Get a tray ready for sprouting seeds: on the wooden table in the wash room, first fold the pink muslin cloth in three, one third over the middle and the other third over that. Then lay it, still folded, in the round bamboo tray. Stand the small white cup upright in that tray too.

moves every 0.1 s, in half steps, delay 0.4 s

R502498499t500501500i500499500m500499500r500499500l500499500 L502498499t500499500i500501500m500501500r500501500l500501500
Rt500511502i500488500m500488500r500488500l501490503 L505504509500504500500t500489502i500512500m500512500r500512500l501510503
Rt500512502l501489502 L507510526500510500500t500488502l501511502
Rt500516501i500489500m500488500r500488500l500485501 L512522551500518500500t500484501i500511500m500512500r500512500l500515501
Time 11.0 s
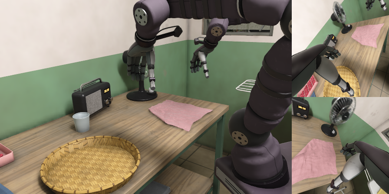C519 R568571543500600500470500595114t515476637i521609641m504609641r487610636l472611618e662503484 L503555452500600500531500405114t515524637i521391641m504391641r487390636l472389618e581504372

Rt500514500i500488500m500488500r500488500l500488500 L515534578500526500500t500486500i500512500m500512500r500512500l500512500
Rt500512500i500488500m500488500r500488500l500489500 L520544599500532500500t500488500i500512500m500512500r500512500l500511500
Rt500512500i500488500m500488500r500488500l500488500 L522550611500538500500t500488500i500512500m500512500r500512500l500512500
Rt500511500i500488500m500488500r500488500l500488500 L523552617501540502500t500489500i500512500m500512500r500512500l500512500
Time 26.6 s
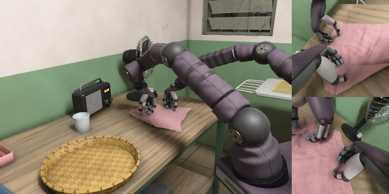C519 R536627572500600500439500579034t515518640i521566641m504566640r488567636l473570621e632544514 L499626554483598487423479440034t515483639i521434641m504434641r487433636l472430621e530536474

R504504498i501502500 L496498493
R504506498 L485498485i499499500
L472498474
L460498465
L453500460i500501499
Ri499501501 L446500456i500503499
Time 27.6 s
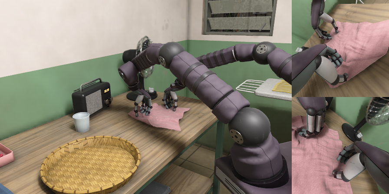C519 R535627572500600500439500579033t516518640i522567640m504566640r488567636l473570621e631544515 L492626548483598487422479440036t515483639i521430641m504434641r487433636l472430621e527536471

L449496457i500499500
L447496458
Rt498498500 L447496458
L447498458
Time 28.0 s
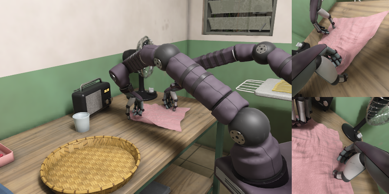C519 R535627572500600500439500579034t515518640i521566641m504566640r488567636l473570621e631544514 L482626541483598487423479440034t515483639i521435640m504434641r487433636l472430621e523537468

Rt499499500 L452492458
Ri500502500 L453478460
R506500499 L460464465
R506488499 L467454473
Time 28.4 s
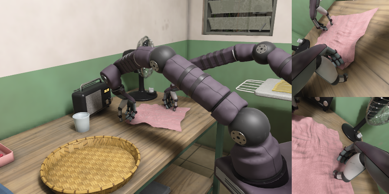C519 R535627572500600500439500579034t514517639i521566641m504566640r488567636l473570621e632544514 L473626533483598487423479440034t515483639i521434640m504434641r487433636l472430621e519538465

R504484500t500499500 L481460481
R502484499t501500500 L490474490
Ri500499500
Rt501501500 L501496497
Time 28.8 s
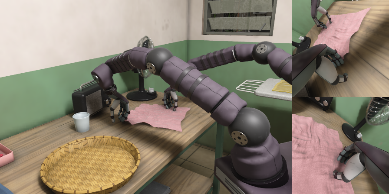C519 R536627572500600500439500579035t514517639i521567640m504566640r488567636l473570621e632544514 L464622527483598487423479440034t515483639i521434640m504434641r487433636l472430621e516539462

hold
Ri500499500
hold
R504498498
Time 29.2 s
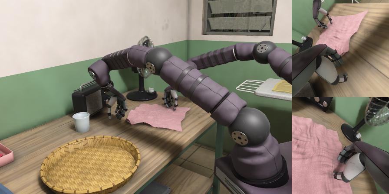C519 R536625572500600500439500579035t515517639i521567641m504566640r488567636l473570621e632543514 L462619525483598487423479440034t515483639i521434640m504434641r487433636l472430621e515539461

Le488506491
Le481508481
Le476510472
Le474512473
Le475514475
Le475516475
Le475520475
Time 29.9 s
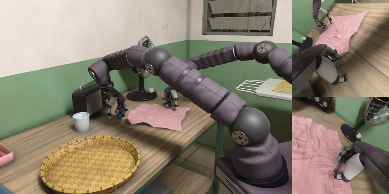C519 R536625572500600500439500579034t515517639i521566641m504566640r488567636l473570621e632543514 L462619525483598487423479440034t515483639i521434640m504434641r487433636l472430621e514539459

Le475522475
Le475524475
Re495498496 Le475526475
R504494507504502503500 L506496499501496502500
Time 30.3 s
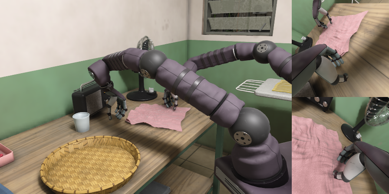C519 R536625572500600500439500579034t515517639i521566641m504566640r488567636l473570621e632543514 L462619525483598487423478440034t515483639i521434640m504434641r487433636l472430621e510541454

R507488517512504505500 L512494498501490502500e490498478
R509482529516506509500 L526492497503480501500
R509478534521506509500 L538488498503470501500
R508478535522506511500 L546488497504462500500
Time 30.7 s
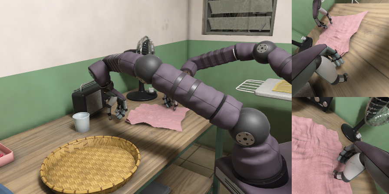C519 R536625572500600500439500579034t515517639i521566641m504566640r488567636l473570621e632543514 L462619525483598487423478440034t515483639i521434640m504434641r487433636l472430621e506544449

R505474538524504514500 L553486496505458502500
R505472538525502516500 L553488494507456501500
R500472534524498519500 L554488495507456501500
R497472531525496521500 L553490494507456501500
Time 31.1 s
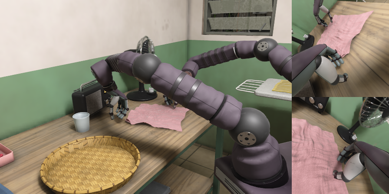C519 R536623576496600508441492580034t515517639i521566641m504566640r488567636l473570621e632540512 L465618525484598486429479433034t515483639i521434640m504434641r487433636l472430621e505541444

R493476524523492522500 L554490495505456502500
R491476516520488523500 L553490494505456502500
R489480508516484521500 L552492495507458501500
R489480501513480520500e437488439 L551492493507460501500
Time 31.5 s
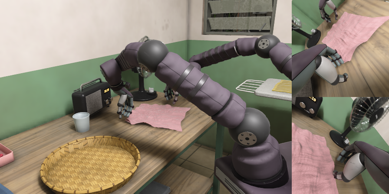C519 R536619584488597522444475579034t515517639i521566641m504566640r488567636l473570621e631536509 L474616525487598485449481416034t515483639i521434640m504434641r487433636l472430621e510529437

R487480493511476519500e434496438 L551494493505458502500
R489476488508472519500e454498457 L553494494505458502500
R489476481504470516500e489500488 L556496494505456502500
R493484474500468513500e515500515 L556496494505456502500
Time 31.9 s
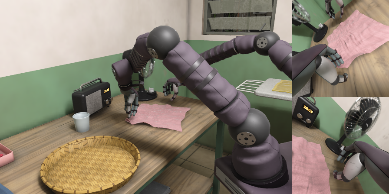C519 R534615588474591532444459571034t515517639i521566641m504566640r488567636l473570621e626532503 L483615524490598486472483405034t515483639i521434640m504434641r487433636l472430621e518519433

R495490466498466508500e524500523 L555498493505454502500
R499496460495466503500 L554498491507454501500
R504502457492468498500 L554500491507456501500e544474492
R510506456490470494500 L554500491506458499500
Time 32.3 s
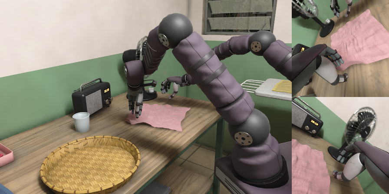C519 R530611586460586531438449560034t515517639i521566641m504566640r488567636l473570621e619531495 L492614523493599487497487401034t515483639i521434640m504434641r487433636l472430621e527511431

R516510459487472489500 L555502493506458499500
R524512460487472484500 L555502493506458499500
R529516461487476480500 L557504492507456501500
R534518463488480477500 L557504492507456501500
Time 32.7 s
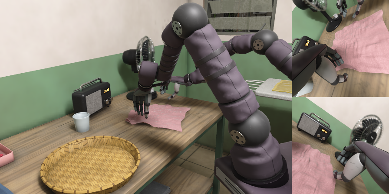C519 R529611580452585520429449548034t515517639i521566641m504566640r488567636l473570621e622530498 L501615522495599488523490403034t515483639i521434640m504434641r487433636l472430621e536505430

R537520468488484474500 L557506492507454501500
R541520475491486471500 L557506492507454501500
R542518481493490470500 L556508490505454502500
R545514487495494471500 L556508490505454502500
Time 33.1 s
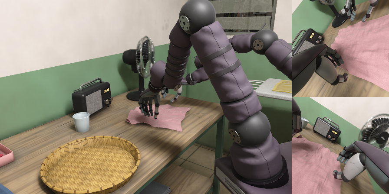C519 R532613572457590506418458539034t515517639i521566641m504566640r488567636l473570621e621530497 L510615521498600491546493412034t515483639i521434640m504434641r487433636l472430621e540503428

R544512492498498471500 L556510490505456502500
R544510497501502472500 L558510489505456502500
R539508501502504474500 L556512490505456502500
R538506502504504475500 L553510489505458502500
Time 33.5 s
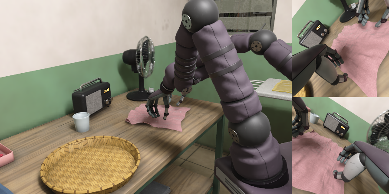C519 R539617567472596497409474533034t515517639i521566641m504566640r488567636l473570621e618530493 L519617520500600494568496427034t515483639i521434640m504434641r487433636l472430621e542502428

R533504507505506477500 L543510490503466501500
R529502507506506481500 L533506493503476501500
R521500505 L519504494
L512500498500494500500
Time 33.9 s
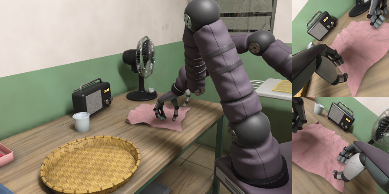C519 R547620566488599497406489533034t515517639i521566641m504566640r488567636l473570621e614530489 L529619518500600498585499448034t515483639i521434640m504434641r487433636l472430621e544502432

hold
R502498499502500499500 L502498499
hold
R502498499
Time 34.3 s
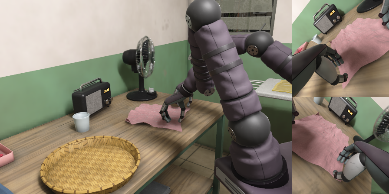C519 R553620568499600499407499536034t515517639i521566641m504566640r488567636l473570621e611531485 L535620517500600500593500463034t515483639i521434640m504434641r487433636l472430621e546502437

hold
R502500499 L502500499
R498514501e490514503 L505514497
R494528501 L506528494
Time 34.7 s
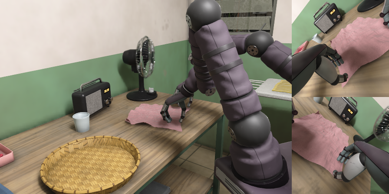C519 R553620568500600500407500536034t515517639i521566641m504566640r488567636l473570621e611531485 L535620517500600500593500464034t515483639i521434640m504434641r487433636l472430621e546502437

R494538501 L506538494
R496536502 L504536495
R502524499 L504524498
R502510499
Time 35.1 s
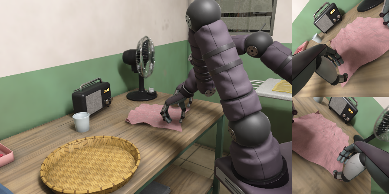C519 R553622568500600500407500536034t515517639i521566641m504566640r488567636l473570621e610531485 L535622517500600500593500464034t515483639i521434640m504434641r487433636l472430621e546502437

hold
hold
Rt500505500i500495500m500496500r500495500l500495500 Lt500495500i500504500m500505500r500505500l500505500
hold
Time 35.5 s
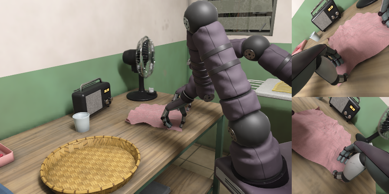C519 R552627568500600500407500536034t515517639i521566640m504566640r488567636l473570621e609534487 L535627516500600500593500464034t515483639i521434640m504434641r487433636l472430621e545504442

R504502498i500495500m500496500r500495500l500495500 Li500504500m500505500r500505500l500506500
Rt500504500i500495500m500496500r500495500l500495500 Lt500496500i500504500m500505500r500505500l500506500
Rt500504500i500495500m500496500r500495500l500495500 Li500504500m500505500r500505500l500506500
Rt500504500i500495500m500496500r500495500l500495500 Lt500496500i500504500m500505500r500505500l500506500
Rt500504500i500495500m500496500r500495500l500495500 Lt501496500i500504500m500505500r500505500l500506500
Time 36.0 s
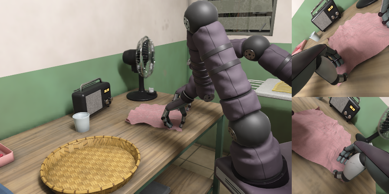C519 R552627568500600500407500536029t515519639i521562640m504563640r488563636l473566621e609534487 L536627516500600500593500464028t515481639i521437640m504437641r487437636l472434621e545504442

Rt500504500i500495500m500496500r500495500l500495500 Lt501495500i500504500m500505500r500505500l500506500
Rt500504500i500495500m500496500r500495500l500495500 Li500504500m500505500r500505500l500506500
Rt500505500i500495500m500496500r500495500l500495500 Lt500495500i500504500m500505500r500505500l500506500
Rt500505500i500495500m500496500r500495500l500495500 Lt500495500i500504500m500505500r500505500l500506500
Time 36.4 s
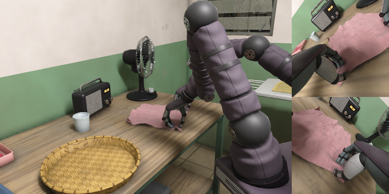C519 R552627568500600500407500536020t515523639i521557640m504559640r488557636l473560621e609534487 L536627516500600500593500463021t514479639i521442640m504443641r487443636l472441621e545504442

Rt500505500i500495500m500496500r500495500l500495500 Lt500495500i500504500m500505500r500505500l500506500
Rt500505500i500495500m500496500r500495500l500494500 Lt500494500i500504500m500505500r500505500
Rt500505500i500495500m500496500r500495500l500494500 Lt500494500i500504500m500506500r500506500
Rt500506500i500495500m500495500r500496500 Lt501494500i500504500
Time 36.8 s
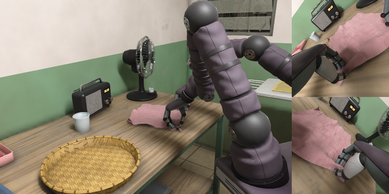C519 R552627568500600500407500536011t515526640i521550641m504553640r487551636l473554621e609534487 L536627516500600500593499463012t515475640i521447640m504449641r487449636l472449621e545504442

Rt501506500 Lt501494500i500505500
Rt501502499i500499499m500495500 Lt501498500i500505500
Rt501506498i499496498m500499499 Lt501496499i500501499
Rt501510497i499494497m500498498 Lt501491498i499503498m500503498
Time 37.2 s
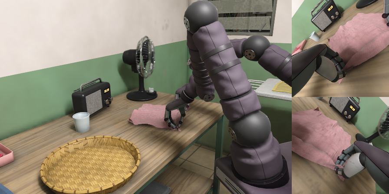C519 R552627568500600500407500536001t514531640i521545641m504548640r487545636l473547621e609534487 L536627517500600500593499463001t514470640i521452640m504456641r487456636l472455621e545504442

Rt501515496i499492497m500498498 Lt501487497i499504498m501504498
Lt501485496i499506497
Ri498492497
hold
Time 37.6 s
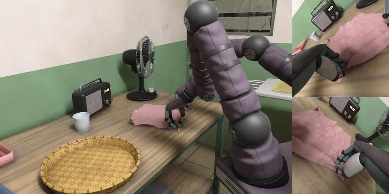C519 R552627568500600500407500536000t515531640i521544641m504545641r487542636l473545621e609534487 L536627517500600500593500464000t514470640i521454641m504457642r487458636l472455621e545504442

hold
hold
hold
hold
hold
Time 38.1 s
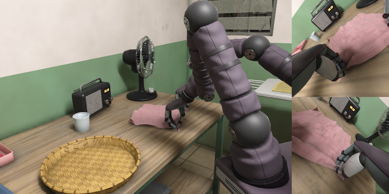C519 R552627568500600500407500536000t514531640i521544642m504545640r487542636l473545621e609534487 L536627516500600500593500464000t515469640i521454640m505457641r487458636l472455621e545504442

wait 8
R515498494 L511496494
R526490490499502498500 L520490491500502500500
R545488482497508495500 L530488488498508496500m500505497
R557488476495514491500 L535488485496514493500
R567492472494518489500 L535492485494518489500
R571494471493520488500e499474460 L535494485494520489500
R573496471493522488500 L536496487493522488500
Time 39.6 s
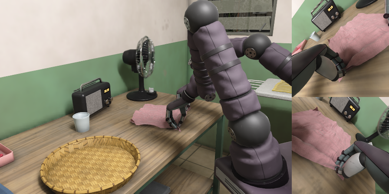C519 R554626567500600500407500537000t514532640i521544642m504545640r487542636l473545621e610533486 L537626516500600500593499463000t515468640i521454640m504456642r487458636l472455621e546504441

R571496471493520488500 L535496485493520488500
R563496473494518489500 L530496488494518489500
R552498478497514490500t502514496 L526498490495514491500
R534498486 L517498493499510494500
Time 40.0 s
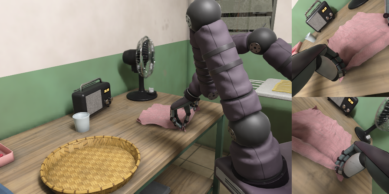C519 R565625563506600496412507546000t514532640i521544642m504545640r487542636l473545621e611527481 L543625513506600496588493454000t515468640i521454640m504456642r487458636l472455621e546502437

R517498493498504496500
L504498498
hold
hold
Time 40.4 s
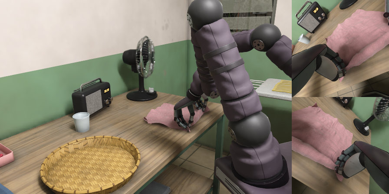C519 R576625558511599492418514555000t514532640i521544642m504545640r487542636l473545621e611524475 L549625511511599492582486445000t515468640i521454640m504456642r487458636l472455621e546501434

R499482498 L499482498
R494464501 L494464501
R476446511 L477446512
R460444522501500502500e485514497 L461442524
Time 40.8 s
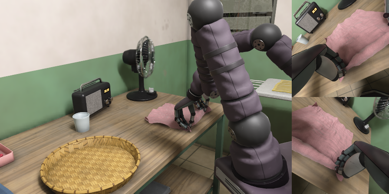C519 R577625558512599491418515556000t514532640i521544642m504545640r487542636l473545621e611523474 L549625511512599492581485444000t515468640i521454640m504456642r487458636l472455621e546501433

R447466531506500506500 L447466531504500507500
R444496535509498513500 L443494533508498514500
R450518530513496520500 L450518530512496521500
R460528527515496524500 L459526525515496524500
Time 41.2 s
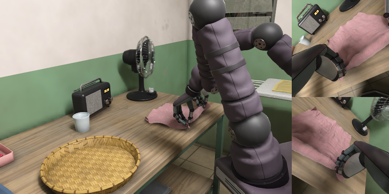C519 R575619559512599491418515556000t514532640i521544642m504545640r487542636l473545621e611523473 L547619512512599492582485444000t515468640i521454640m504456642r487458636l472455621e547500430

R468528520516496525500 L468530520516496525500
R473530517516498525500 L473530517518496524500
R476526515514498522500 L476526515514496522500
R482520512512498518500 L482522512511498517500
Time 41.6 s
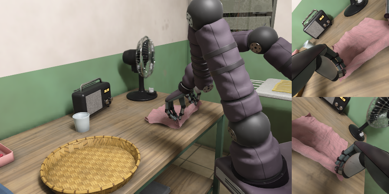C519 R565618565505600497417506555000t514532640i521545642m504545640r487542636l473545621e609526476 L537618518504600496583494445000t515468640i521454640m504456642r487458636l472455621e546501431

R490512508 L490512508508498511500
L495506503
hold
R502498499
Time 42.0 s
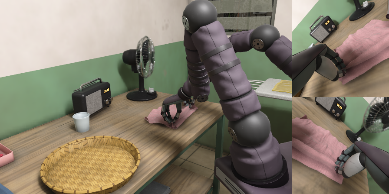C519 R559623569491599505416490553000t514532640i521545642m504545640r487542636l473545621e614525482 L531623522491599505584511447000t515468640i521454640m504456642r487458636l472455621e544504438

hold
hold
R502494499t502512496i499493496m500499499r500501500l500502500 L504492498t501489497i499505498m500503498r500498500l500499500
R503488496t501506498i500501498m500504500r500507500l500507500 L506486499t501495498i500499499m500497498r500493500l500493500
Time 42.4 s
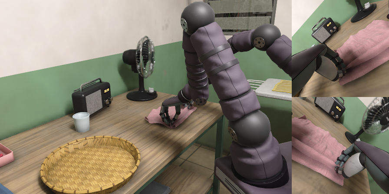C519 R558624570488599508416486553000t514532640i521545642m504545640r487542636l473545621e616525485 L530625523487599508584515448000t515468640i521454640m504456642r487458636l472455621e543505441

R507484487501500502500t501498499i500509499m500509500r500512500l500512500 L515484499t500502499i500492500m500490499r499487500l500488500
R511484478t501495500i499511499m500510500r500512500l500508499 L524484498t500505500i500490500m500489499r500488500l501491499
R514484472t501493501i499510500r500508500l500507500 L530486500t500507500m500491500r501492500l500493500
R514486472i500505500l500505500 L531486499t500504500l500496500
R509490479t500499500i500501500 L522490499t500501500
hold
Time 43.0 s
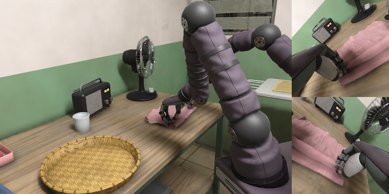C519 R558623569488599508416485553000t515534639i522548641m504550640r487549636l473551621e617524484 L530623523487599508584515448000t515467639i521451640m504452640r487451636l472448621e543504440

R503498496i500499500 Ll500499500
hold
hold
hold
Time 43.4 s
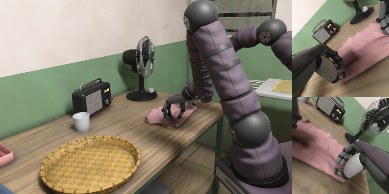C519 R560621565487599508416485553015t515527640i521557641m504557640r487557636l473559621e619520481 L535621523487599508584515448015t515473639i521443640m504443640r488443636l473441621e545504440

hold
hold
R507512501r500497500l500497500e497506506
R512524500t500504499i500498499m500499500r500495500l500494500e501510515
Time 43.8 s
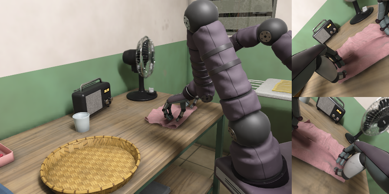C519 R560621565487599508416485553014t516528639i521556641m504557640r487557636l473560621e619519481 L535621523487599508584515448015t515473639i521443640m504443640r488443636l473440621e545504440

R512536500t499500500i500499500m500501500r500499500l500498500e503512521
R507534501t500501500m501500500r500498500l500497500e500514521
R497522504499500498500t500498500i500502500m500501500r500501500l500501500
R490510508496500493500t500495500i500505500m500504500r500505500l500506500
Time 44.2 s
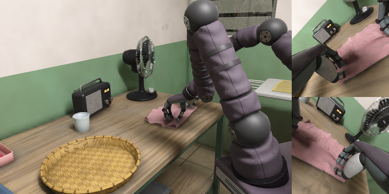C519 R560621565487599508416485553014t516528639i521556641m504557640r487556636l473559621e619520481 L535621523487599508584515448015t515473639i521443640m504443640r488443636l473440621e545503440

R486506508495500491500t499486500i500512500m500511500r501510499l500512500
R484506509495500491500t500492501i500506500m500505500r500509500l500508500
R484506509t500481501i500514500m500513500r500517500l500511500
R487506509498500496500t500487501i500505500m500505500r500508500
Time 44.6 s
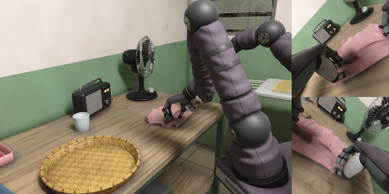C519 R561627565487599508416485553012t516529639i521556640m504557640r487553636l473555621e619522484 L535621523487599508584515448015t515473639i521443640m504443640r488443636l473440621e545504440

R485508510t500476499i500515500m500515500r500516500l500516500
R489504508499500498500t500477499l500513500
R491492505499500498500t500479499l500510500
R496476502t500496500i500492500m500492500r500492500l500493500 L498498501t500506500i500494500m500494500r500493500l500494500
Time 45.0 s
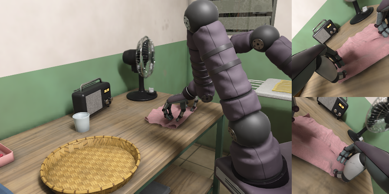C519 R558627567492600505416491553033t515519639i521567640m504566640r488566636l473567621e613526482 L535621523487599508584515448015t515473639i521443640m504443640r488443636l473440621e545504440

R489466506t500509501i500488500m500488500r500488500l500489500 L486496508499500498500t500510500i500490500m500490500r500490500l500491500
R480464513500500500500t500512501i500488500m500488500r500488500l500489500 L472496515m500492500l500492500
R471476518499500498500t500510501i500495500m500495500 L461496521498500496500i500496500
R469488522t500510500i500497500m500497500r500497500l500497500 L456498524497500495500
